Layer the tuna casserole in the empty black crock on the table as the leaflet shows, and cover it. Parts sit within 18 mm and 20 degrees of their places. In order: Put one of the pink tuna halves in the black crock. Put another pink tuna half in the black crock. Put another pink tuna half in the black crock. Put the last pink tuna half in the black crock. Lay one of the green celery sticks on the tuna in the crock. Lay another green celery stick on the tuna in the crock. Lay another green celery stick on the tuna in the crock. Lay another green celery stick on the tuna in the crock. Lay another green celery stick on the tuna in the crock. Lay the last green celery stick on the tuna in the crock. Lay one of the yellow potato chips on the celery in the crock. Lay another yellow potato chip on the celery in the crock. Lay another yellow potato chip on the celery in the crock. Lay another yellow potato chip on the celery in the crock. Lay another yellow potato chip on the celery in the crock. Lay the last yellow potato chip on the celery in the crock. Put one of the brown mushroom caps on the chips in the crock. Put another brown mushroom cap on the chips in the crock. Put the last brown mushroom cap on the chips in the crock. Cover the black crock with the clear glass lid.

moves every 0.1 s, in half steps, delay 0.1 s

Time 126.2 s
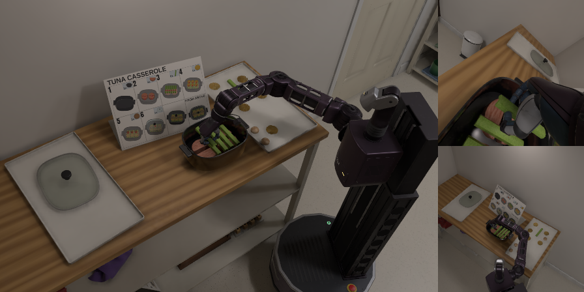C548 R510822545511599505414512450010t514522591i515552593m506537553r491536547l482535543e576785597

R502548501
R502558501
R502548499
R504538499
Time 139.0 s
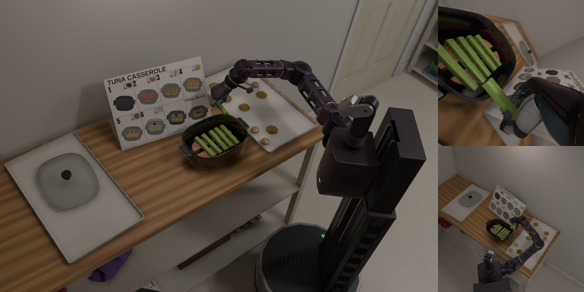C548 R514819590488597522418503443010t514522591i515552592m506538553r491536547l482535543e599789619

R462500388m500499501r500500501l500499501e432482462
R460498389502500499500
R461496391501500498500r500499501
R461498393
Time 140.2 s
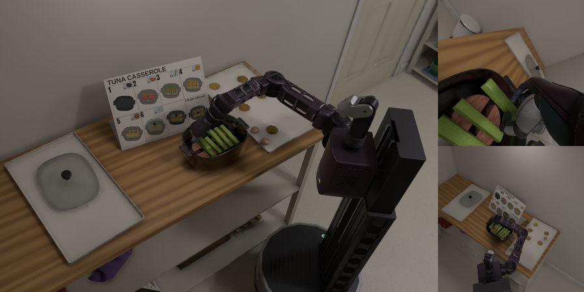C548 R499822549490597524418506443010t514522591i515551592m506537555r491535548l481534544e571785596

hold
hold
hold
hold
hold
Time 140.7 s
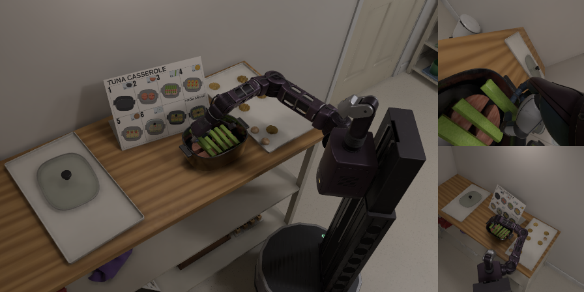C548 R499822549490597524418506442010t513522591i515551592m506537555r491535548l481534544e571785596

R504524499e504502505
R504548499500502500500e502516506
R502556499
R501548498
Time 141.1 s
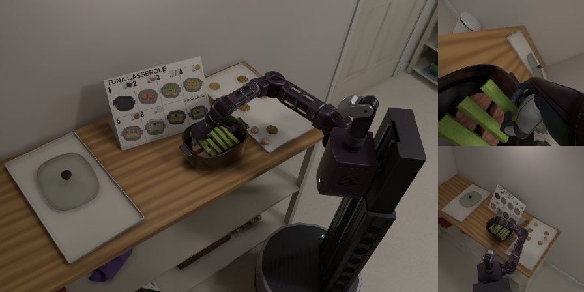C548 R499831549491597524418506443010t513522591i515551592m506537555r491535548l481534544e572788597

R501538498
R503528497
R501520498
R502516499t500501499i500496498
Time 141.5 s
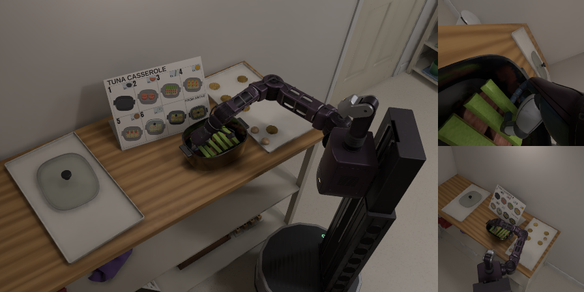C548 R499836549491597524418506443010t513522591i515551592m506537555r491535548l481534544e571791597

Ri500499500
Rt500499500i500501500
Rt500496501i500503500
Ri500503500
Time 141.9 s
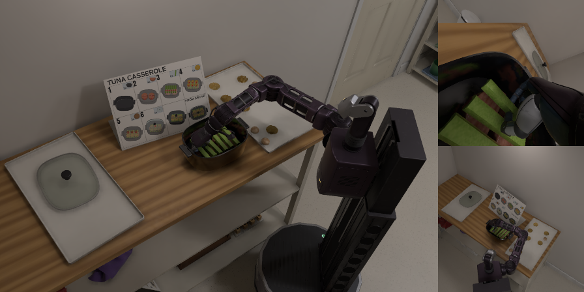C548 R499837549491597524418506443012t512521590i515553592m506537555r491535548l481534544e571792597

Rt500496501
Ri500501500
Rt501498500
Rt501498500
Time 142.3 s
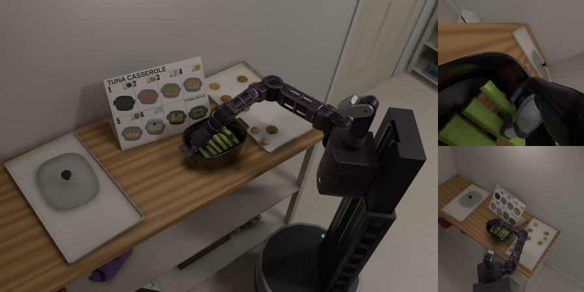C548 R499837549491597524418506443016t512518590i515555592m506537555r491535548l481534544e571792597

hold
Rt501498501
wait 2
R501480498
R501456498t501499501
R501428498t501502500i500503499m500500502r500500502l500500501
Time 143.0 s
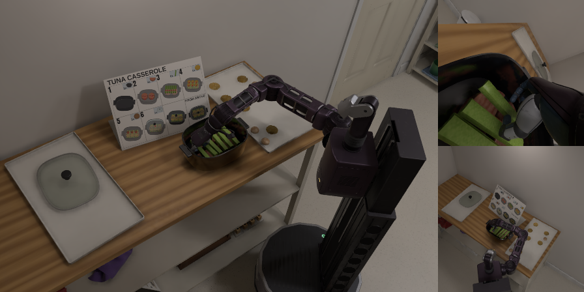C548 R499833549491597524418506443017t513517591i515555592m506537555r491535548l481534544e571790597

R501412498t501504500i499503499m500499505l501498502
R501410498m500500505r501498503l501499504e502452493
R503422497m500500505r501498503
R503454497r500499503l500500503
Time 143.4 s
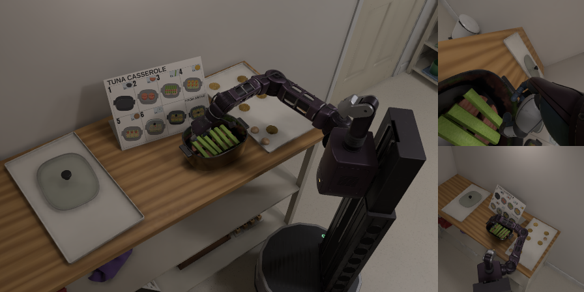C548 R499815549490597524418506443014t514520591i514558591m506537561r492533552l482533548e572782596

R501482498l500500502
Rr500500502
Rr500500502l500500501
Rm500500501
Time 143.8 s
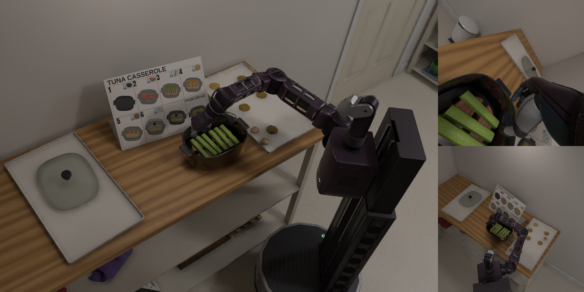C548 R499814549491597524418506443014t514521591i514558592m506537562r492533555l482533550e572781596

Rt500500501i500501502
Rt501495506i499507508
Rt500484513i498519513
Rt499474512i499525510
Rt500474506i500521504
Rt499483500
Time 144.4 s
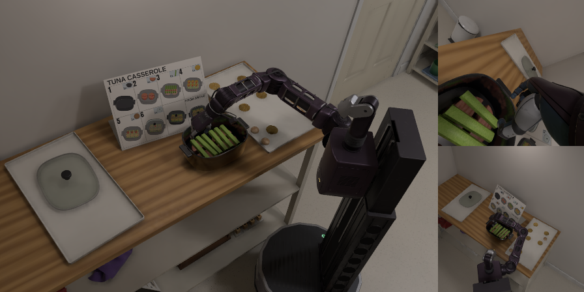C548 R499814549491597524418506443045t514501604i512581605m506537563r492534555l482533550e572781596

Ri500505499
Rt499497499
Ri500502500
hold
hold
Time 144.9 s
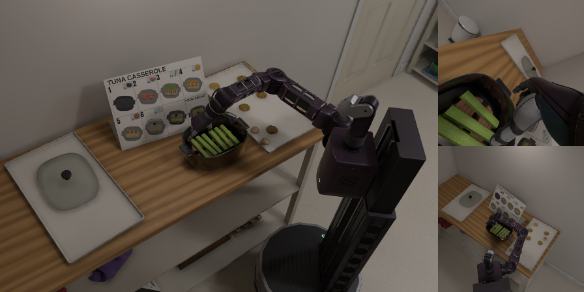C548 R499814549491597524418506443061t513489603i513589604m506537563r492534555l482533550e572781596

hold
hold
R517500516500506500500
R536502537498514501500t500509502i500491502
R556502561496522501500t500510502
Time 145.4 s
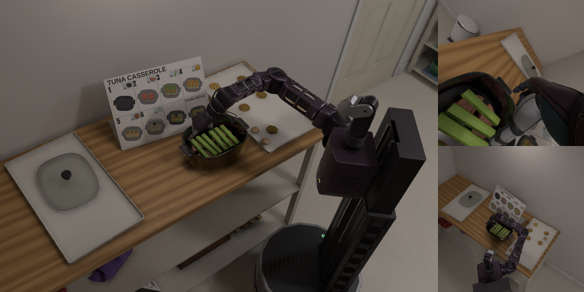C548 R502815552491597524415506447059t513491603i513587604m506537563r492534555l482533550e575781599

R566504574496528499500t500509501i500492501
R568506582495534497500t500505500i500495500e575490561
R568508586493538498500t500504500i500496500e580490557
R564506589494540500500t500504500i500496500e581502553
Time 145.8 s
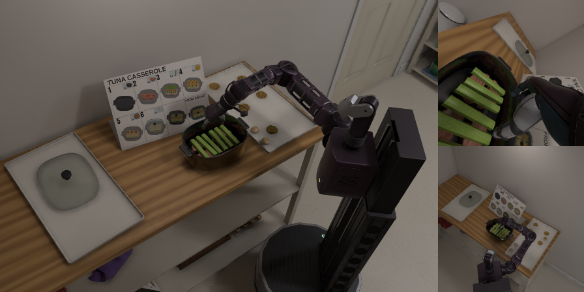C548 R516816569497598521406504467044t513500604i513578605m506537563r492534555l482533550e589781612

R558506595494542500500t500509501i500491501m500500498r500501499l501500499
R551506600492544500500t500503500i500498500m499500500r500501500l501500500
R541506602492544500500t500498500i500502500r500500501
R534508607494546500500m500500501l500500501
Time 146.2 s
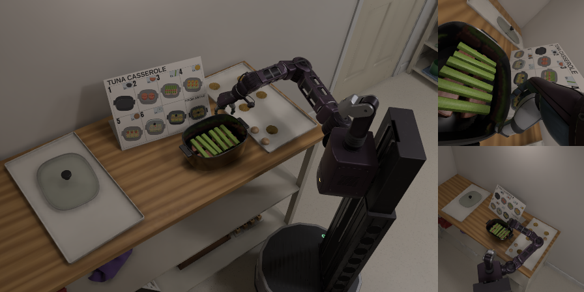C548 R526818590501599515400502497037t513505605i513574606m505537562r492534555l482533549e604784621

R526508607494546502500
R516508610494546502500
R508508610495546504500
R497508609495544504500
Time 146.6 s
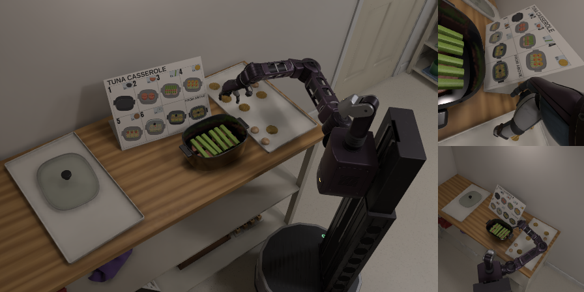C548 R530820615504600509406501533042t513502605i513576606m505537562r492534556l482533550e613788624

R489506610495544506500e504500501
R480506608495544506500e491492497
R473506606497542505500e470492492
R467506606497542505500
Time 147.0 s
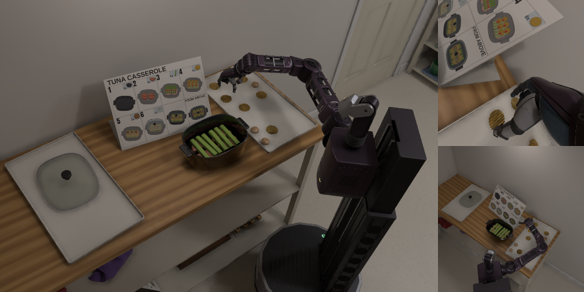C548 R525821637503600503420501560042t513502605i513576606m505537562r492534556l482533550e611787623

R460508602500540506500
R457512599500536506500
R457518588500532506500
R468526566502526506500
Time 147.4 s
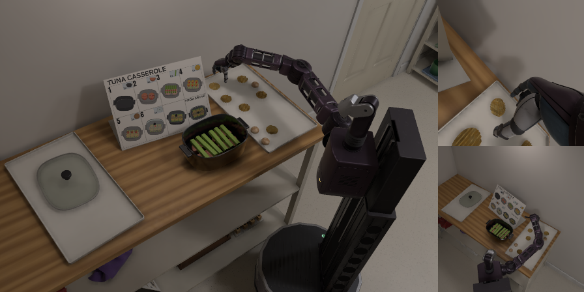C548 R518824655500600500435500576042t513502605i513576606m505537562r492534556l482533550e598787618

R479534540503518503500
R489524518502510501500
hold
hold
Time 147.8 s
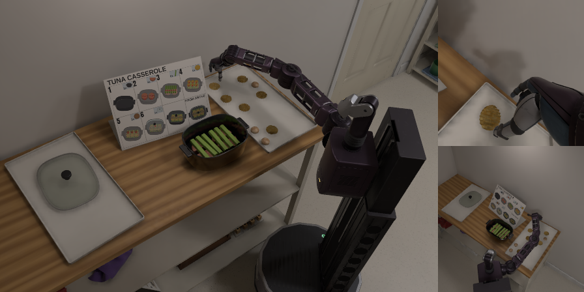C548 R515829661499600501442499582042t513502605i513576606m505537562r492534556l482533550e591789615

R501498496
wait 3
R501498496
hold
R501498496
hold
